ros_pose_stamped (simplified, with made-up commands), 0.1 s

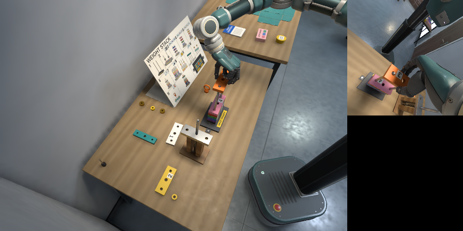R 462 -294 275, 5 12 -99, -83 55 2, 38, tips 16 10 125, 24 63 126, 6 62 126, -10 40 59, -20 38 54. Base. Camera 739 251 868, -6 -56 -82, -99 15 -4
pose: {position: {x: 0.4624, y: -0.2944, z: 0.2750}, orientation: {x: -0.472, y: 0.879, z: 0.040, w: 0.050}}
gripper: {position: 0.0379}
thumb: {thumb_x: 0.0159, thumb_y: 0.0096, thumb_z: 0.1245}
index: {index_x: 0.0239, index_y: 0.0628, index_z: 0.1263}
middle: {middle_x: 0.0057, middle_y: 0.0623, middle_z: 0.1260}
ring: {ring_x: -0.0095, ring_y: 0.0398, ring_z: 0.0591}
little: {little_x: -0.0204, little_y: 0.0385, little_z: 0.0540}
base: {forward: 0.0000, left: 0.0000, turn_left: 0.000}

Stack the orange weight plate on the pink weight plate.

pose: {position: {x: 0.4625, y: -0.2945, z: 0.2403}, orientation: {x: -0.472, y: 0.879, z: 0.039, w: 0.051}}
gripper: {position: 0.0233}
thumb: {thumb_x: 0.0177, thumb_y: 0.0443, thumb_z: 0.1174}
index: {index_x: 0.0218, index_y: 0.0494, index_z: 0.1219}
middle: {middle_x: 0.0052, middle_y: 0.0460, middle_z: 0.1182}
ring: {ring_x: -0.0097, ring_y: 0.0401, ring_z: 0.0587}
little: {little_x: -0.0198, little_y: 0.0384, little_z: 0.0541}
base: {forward: 0.0000, left: -0.0001, turn_left: 0.000}
